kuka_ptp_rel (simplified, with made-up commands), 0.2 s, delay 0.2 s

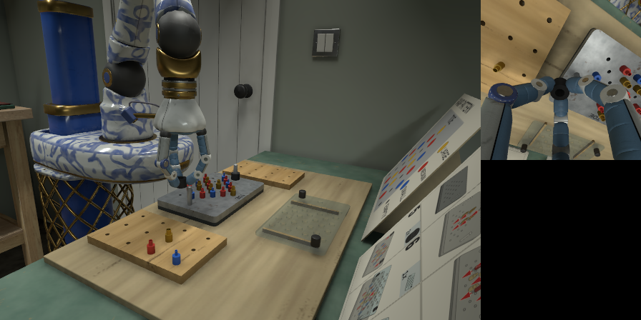R joints 9 22 -23 117 12 43 -128, 408 -191 101, 0 -1 -100, 1 100 -1, 16, tips 0 -16 146, 13 8 146, -14 8 146. Torso joints 507. Base. Camera 764 -625 301, -45 85 -28, 88 48 3

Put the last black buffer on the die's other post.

PTP_REL {A1 -0.18, A2 0.20, A3 0.26, A4 0.33, A5 0.10, A6 -0.55, A7 0.32}
GRIP(1.0)
